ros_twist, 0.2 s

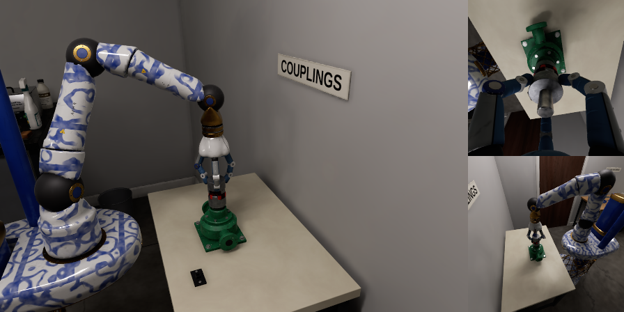R 469 19 1008, 0 -3 -100, 73 -68 2, 47, tips 0 -32 146, 27 16 146, -28 16 146. Base. Camera 268 -832 1482, 27 87 -41, 95 -31 -3

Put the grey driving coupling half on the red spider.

twist: {linear: {x: 0.002, y: 0.000, z: -0.024}, angular: {x: -0.02, y: 0.01, z: -0.01}}
gripper: {position: 0.033}
thumb: {thumb_x: 0.000, thumb_y: 0.000, thumb_z: 0.000}
index: {index_x: 0.000, index_y: 0.000, index_z: 0.000}
middle: {middle_x: 0.000, middle_y: 0.000, middle_z: 0.000}
cmd_vel: {linear: {x: 0.000, y: 0.000}, angular: {z: 0.00}}
